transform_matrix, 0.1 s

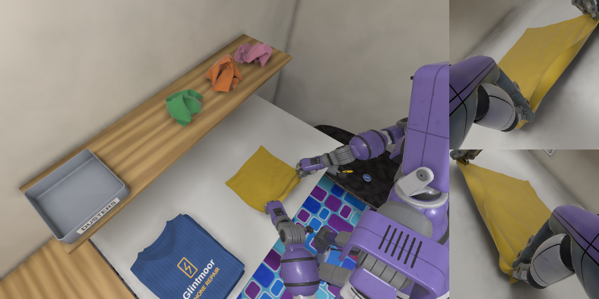R 354 -133 806, 14 11 -98, 78 60 18, 0, tips 16 42 124, 21 50 126, 3 47 126, -13 47 122. L 349 108 814, 14 -10 -98, -80 57 -17, 0, tips 12 -58 119, 20 -49 122, 2 -61 125, -13 -53 121. Base. Camera 288 509 1826, 36 -42 -83, -76 -65 0
right matrix: -0.612 0.779 0.141 0.354 0.791 0.601 0.112 -0.133 0.002 0.180 -0.984 0.806; gripper: 0.000; thumb: 0.016 0.042 0.124; index: 0.021 0.050 0.126; middle: 0.003 0.047 0.126; ring: -0.013 0.047 0.122
left matrix: -0.582 -0.801 0.140 0.349 -0.813 0.572 -0.105 0.108 0.004 -0.175 -0.985 0.814; gripper: 0.000; thumb: 0.012 -0.058 0.119; index: 0.020 -0.049 0.122; middle: 0.002 -0.061 0.125; ring: -0.013 -0.053 0.121
base: 0.000 0.000 0.000

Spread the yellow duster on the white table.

right matrix: -0.614 0.777 0.136 0.354 0.789 0.605 0.106 -0.134 0.001 0.173 -0.985 0.805; thumb: 0.022 0.083 0.098; index: 0.018 0.023 0.111; middle: 0.006 0.034 0.118
left matrix: -0.596 -0.792 0.130 0.346 -0.803 0.588 -0.098 0.114 0.001 -0.163 -0.987 0.814; thumb: 0.020 -0.083 0.101; index: 0.019 -0.033 0.113; middle: 0.004 -0.047 0.119
